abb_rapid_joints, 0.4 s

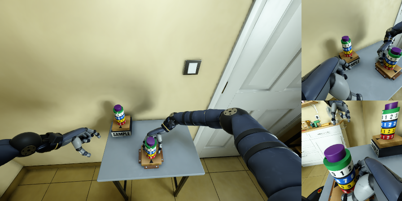R joints 75 18 -125 58 -9 60 120, 453 -26 50, -71 22 -67, 30 95 0, 47, tips 15 4 125, 15 89 125, 6 44 74, -10 40 64, -21 39 57. L joints 110 84 -135 125 81 -23 38, 423 241 185, -10 -49 -87, -98 21 0, 51, tips 15 -2 124, 15 -92 125, 6 -44 74, -10 -41 66, -21 -39 60. Torso joints 739. Base. Camera 135 -5 680, 76 -4 -64, -6 -100 0
T_ROB_R: MoveAbsJ [75.5,18.2,-124.7,57.9,-9.5,60.2,120.1], vmax, fine, tool0;
T_ROB_R: g_MoveTo 46.8;
T_ROB_R: Set_thumb [14.8,4.4,124.7];
T_ROB_R: Set_index [14.7,88.6,125.5];
T_ROB_R: Set_middle [6.4,43.7,73.7];
T_ROB_R: Set_ring [-9.9,40.1,63.5];
T_ROB_R: Set_little [-21.2,39.0,57.4];
T_ROB_L: MoveAbsJ [110.0,84.3,-134.6,125.4,81.4,-22.6,37.7], vmax, fine, tool0;
T_ROB_L: g_MoveTo 50.7;
T_ROB_L: Set_thumb [15.1,-2.0,124.3];
T_ROB_L: Set_index [14.5,-91.6,125.2];
T_ROB_L: Set_middle [6.2,-43.8,74.2];
T_ROB_L: Set_ring [-9.7,-40.6,66.3];
T_ROB_L: Set_little [-21.4,-39.0,59.6];
Set_torso [739.0];
Set_base [0.0,0.0,0.0];

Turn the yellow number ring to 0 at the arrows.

T_ROB_R: MoveAbsJ [77.6,15.1,-125.0,54.8,-11.2,67.5,119.6], vmax, fine, tool0;
T_ROB_R: Set_thumb [14.8,4.1,124.6];
T_ROB_R: Set_index [14.8,87.9,125.5];
T_ROB_R: Set_middle [6.4,43.7,73.9];
T_ROB_R: Set_ring [-9.9,40.0,66.1];
T_ROB_R: Set_little [-20.6,39.0,58.7];
T_ROB_L: MoveAbsJ [110.1,84.2,-134.6,125.5,81.2,-22.7,38.0], vmax, fine, tool0;
T_ROB_L: Set_thumb [15.3,-1.2,124.0];
T_ROB_L: Set_index [14.7,-90.9,125.0];
T_ROB_L: Set_middle [6.3,-43.9,74.3];
T_ROB_L: Set_little [-20.8,-39.1,59.1];
Set_base [-0.1,0.0,0.0];
